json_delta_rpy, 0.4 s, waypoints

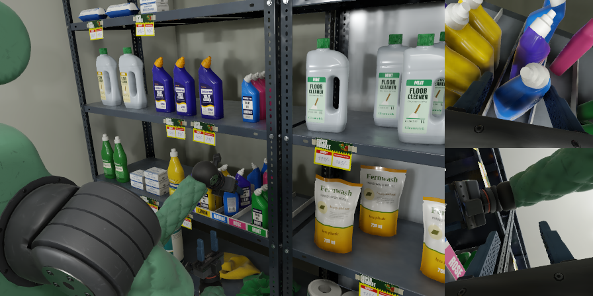R 715 -54 -2, 0 0 100, -97 26 0, 55. L 914 -64 93, 80 -8 -60, -10 -99 -1, 72. Base. Camera -236 -583 642, 86 41 -29, 41 -91 -6

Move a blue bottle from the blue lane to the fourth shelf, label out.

{"right": {"position": {"x": -0.4, "y": 0.2, "z": 0.5}}, "left": {"position": {"x": 4.3, "y": 0.2, "z": 0.4}, "rotation": {"roll": -0.6, "pitch": -0.6, "yaw": 0.0}}}
